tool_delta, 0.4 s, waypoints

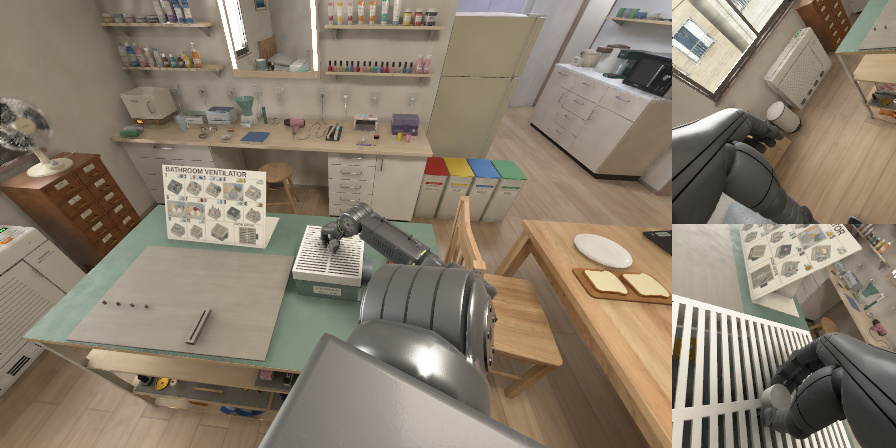R -16 609 566, 0 100 0, -66 0 75, 19, tips 12 21 104, 20 52 105, 5 53 105, -9 36 47, -18 35 43. L -487 336 -297, 0 100 0, 89 0 -46, 81, tips 13 10 103, 18 -89 104, 3 -90 105, -11 -90 102, -24 -88 86. Base. Head -62 42. Camera 757, 0 67 74, 100 0 0

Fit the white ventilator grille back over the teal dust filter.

R500499499500500499486t501518495i499491497m500491497r501499501l500500500 L500500500 B500500500 E501500
